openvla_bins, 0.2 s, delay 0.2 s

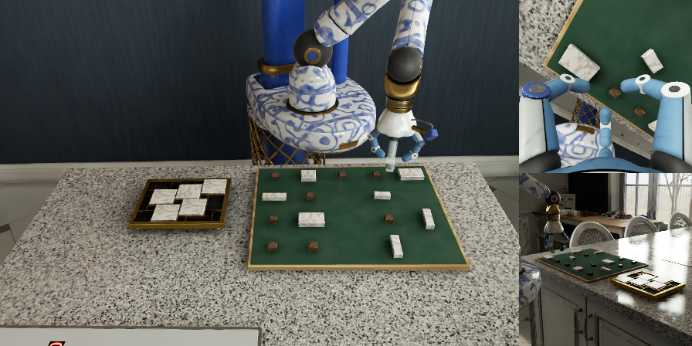R 324 -26 1131, 6 82 57, -98 14 -11, 49, tips 0 -33 134, 28 16 134, -28 16 133. Base. Camera 694, -5 -82 -56

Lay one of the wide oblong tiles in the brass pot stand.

141 134 133 128 137 134 88 128 128 128 128 128 128 128 128 128 128 128 128
